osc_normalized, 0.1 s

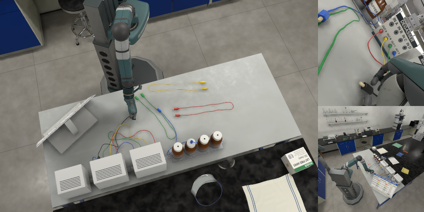R 253 -501 2, -13 -22 -97, 59 -80 10, 15, tips 17 25 106, 17 67 108, 6 44 68. Base. Camera 740 -1187 1943, -16 38 -91, 94 33 -3

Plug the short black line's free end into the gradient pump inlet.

[0.002, -0.001, 0.051, 0.000, 0.000, 0.000, 0.70, 0.000, 0.000, 0.000, 0.000, 0.000, 0.000, 0.000, 0.000, 0.000, 0.000, 0.000, 0.000]
